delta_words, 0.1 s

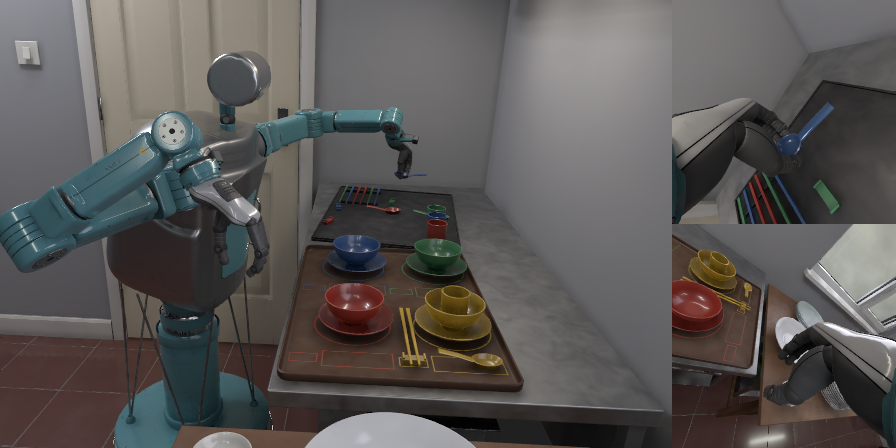R -145 351 783, 0 100 0, 87 0 -50, 48, tips 15 15 124, 21 78 126, 4 78 125. L 250 447 1794, 0 100 0, -44 1 -90, 30, tips 16 -25 124, 21 -69 125, 4 -70 125. Base. Camera 553, 1 34 94, 100 -3 0

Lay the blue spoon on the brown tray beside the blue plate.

R right 0 open 1t500500500m500500500 L left 11 up 3 near 40 tipnear 1 cw 9 close 15t501491498i500506499m500503500 B500500500
